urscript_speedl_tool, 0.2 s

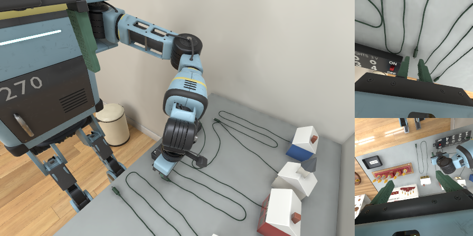R -155 106 184, 0 100 0, 61 0 79, 110. L -27 514 308, -17 98 12, -53 1 -85, 24. Base. Camera 1390, 1 67 74, 100 -2 0

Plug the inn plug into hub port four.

speedl(in_tool([0.000, 0.000, 0.000, 0.00, 0.00, 0.00]), a=5) # right
rq_move(0) # right
speedl(in_tool([0.018, 0.012, 0.088, -0.03, 0.00, -0.13]), a=5) # left
rq_move(200) # left
set_base([0.000, 0.000, 0.00])
